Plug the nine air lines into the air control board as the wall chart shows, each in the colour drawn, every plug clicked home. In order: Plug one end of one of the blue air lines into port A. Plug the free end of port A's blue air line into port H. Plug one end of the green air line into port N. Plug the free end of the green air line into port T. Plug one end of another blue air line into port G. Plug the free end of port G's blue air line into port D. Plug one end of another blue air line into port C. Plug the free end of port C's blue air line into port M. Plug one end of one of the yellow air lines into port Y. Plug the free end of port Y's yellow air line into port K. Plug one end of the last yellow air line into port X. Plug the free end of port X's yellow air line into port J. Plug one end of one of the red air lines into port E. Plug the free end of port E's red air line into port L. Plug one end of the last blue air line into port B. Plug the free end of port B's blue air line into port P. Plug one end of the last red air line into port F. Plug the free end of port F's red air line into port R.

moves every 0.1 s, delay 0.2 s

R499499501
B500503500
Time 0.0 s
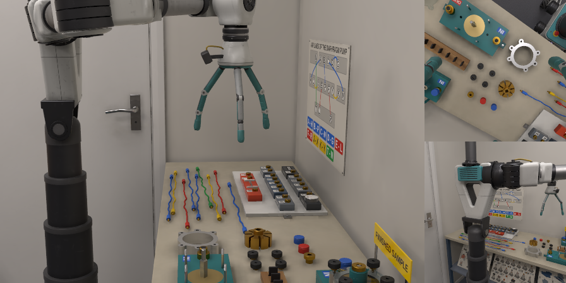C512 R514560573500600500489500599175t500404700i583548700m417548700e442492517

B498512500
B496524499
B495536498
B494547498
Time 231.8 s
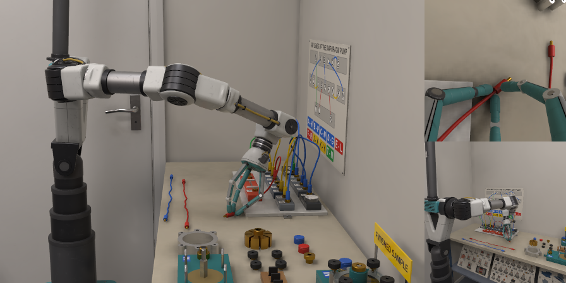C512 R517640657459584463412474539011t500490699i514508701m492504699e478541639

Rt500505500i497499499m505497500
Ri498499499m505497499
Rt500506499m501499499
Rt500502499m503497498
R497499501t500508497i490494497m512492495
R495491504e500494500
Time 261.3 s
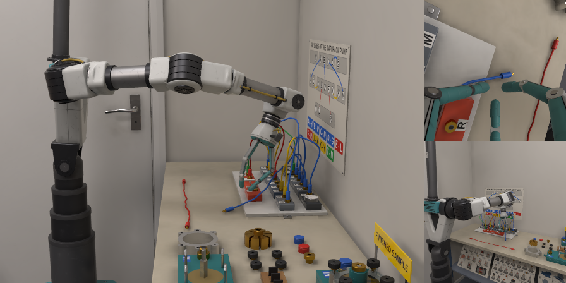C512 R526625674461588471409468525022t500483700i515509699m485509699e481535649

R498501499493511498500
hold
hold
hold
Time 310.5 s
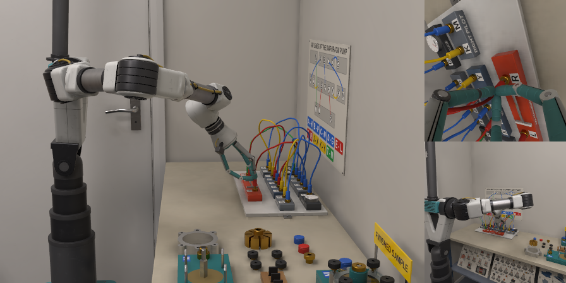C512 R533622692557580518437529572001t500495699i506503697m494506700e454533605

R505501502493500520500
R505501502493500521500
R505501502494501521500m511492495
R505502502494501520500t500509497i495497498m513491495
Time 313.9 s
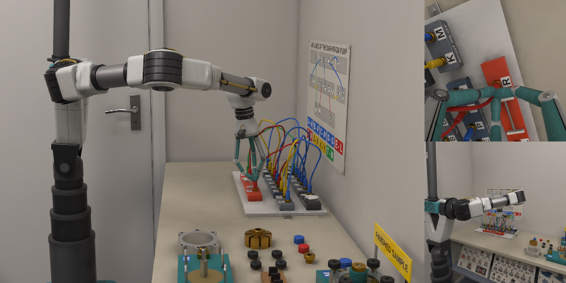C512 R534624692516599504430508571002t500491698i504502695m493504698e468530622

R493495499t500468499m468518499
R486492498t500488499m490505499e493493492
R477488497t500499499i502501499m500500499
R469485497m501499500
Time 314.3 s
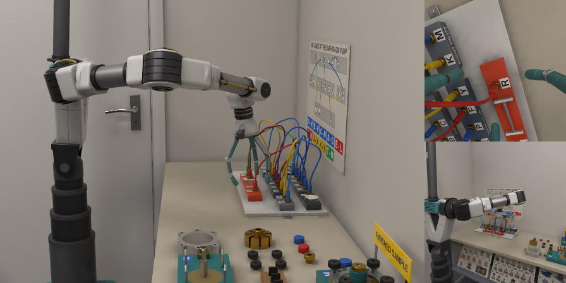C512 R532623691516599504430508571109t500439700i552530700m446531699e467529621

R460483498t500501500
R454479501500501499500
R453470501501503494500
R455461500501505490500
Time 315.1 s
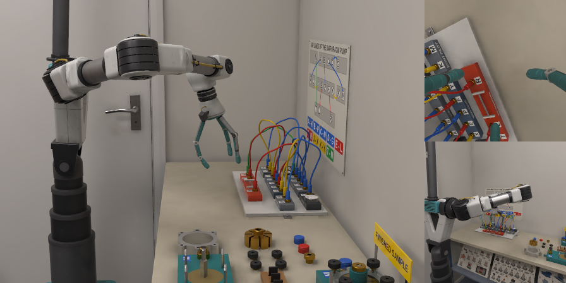C512 R509602689531595504437517576108t500440700i552530699m447530699e451519606

R487443493502507484500e471489482
R489447494503507485500e473491484
R491454494503506487500
R493462496502505489500
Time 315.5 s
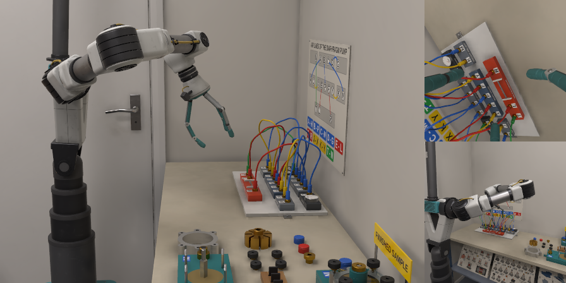C512 R506583686549587504448526581108t500440700i552530699m447530699e441514600

R495475497
hold
hold
hold
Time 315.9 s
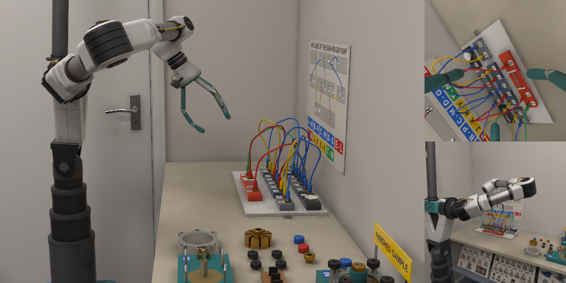C512 R505573685557582503454529584108t500440700i552530699m447530699e437512598

hold
hold
hold
hold
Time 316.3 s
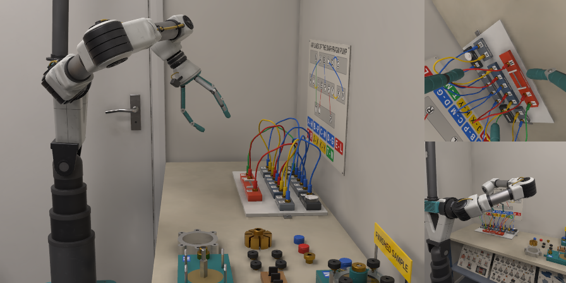C512 R505573685557582503454529584108t500440700i552530699m447530699e437512598

hold
hold
hold
hold
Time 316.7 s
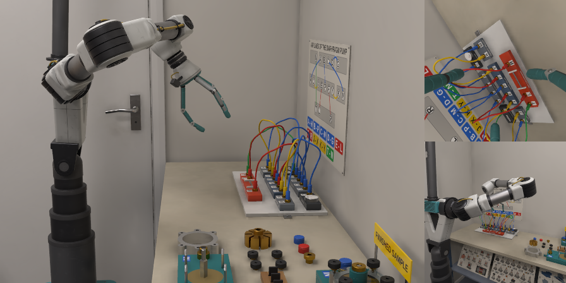C512 R505573685557582503454529584108t500440700i552530699m447530699e437512598

done
